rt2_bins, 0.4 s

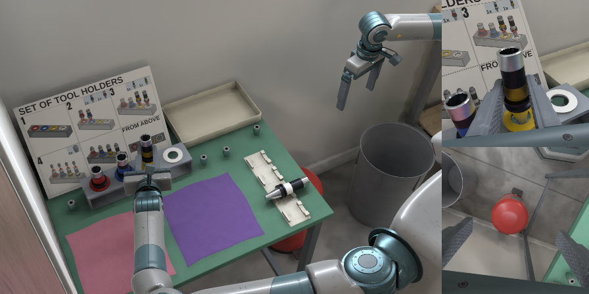R 527 -283 209, 0 0 -100, 0 100 0, 128. L 806 314 135, 82 -52 -24, -54 -84 0, 34. Base. Camera -103 800 1366, 49 -42 -77, -64 -77 1

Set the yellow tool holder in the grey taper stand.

0 128 128 128 128 128 128 0 128 128 111 128 128 128 208 128 128 128
